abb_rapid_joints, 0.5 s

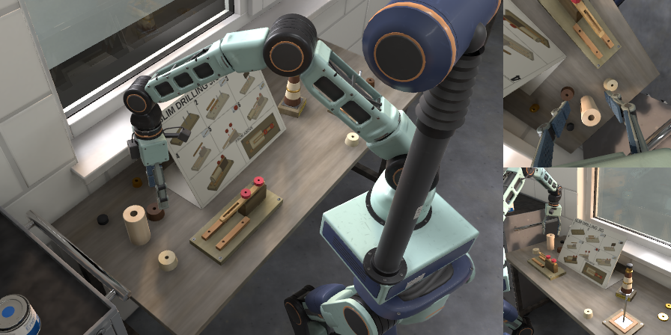R joints -42 45 7 79 3 59 -37, 402 447 160, -12 7 -99, -99 12 12, 80. Torso joints 344. Base. Camera -426 661 1135, 59 -35 -73, -51 -86 0
MoveAbsJ [-42.4,44.8,6.8,78.6,3.1,58.6,-37.3], vmax, fine, tool0;
g_MoveTo 80.0;
Set_torso [343.6];
Set_base [0.0,0.0,0.0];

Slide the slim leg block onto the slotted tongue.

MoveAbsJ [-39.5,53.2,17.6,64.0,-5.5,65.4,-81.1], vmax, fine, tool0;
